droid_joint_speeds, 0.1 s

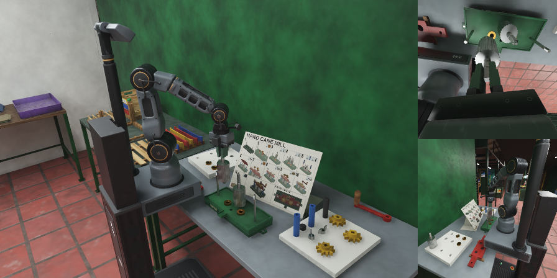R joints 38 -13 137 0 56 -59, 269 -163 285, 0 0 -100, 36 -93 0, 11. Torso joints 577. Base. Camera -403 -1252 918, 45 80 -40, 85 -51 -7

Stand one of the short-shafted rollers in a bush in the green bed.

[0.08, 0.29, 0.22, 0.00, -0.51, -0.08, 1.00, 0.000, 0.000, 0.000, 0.00]
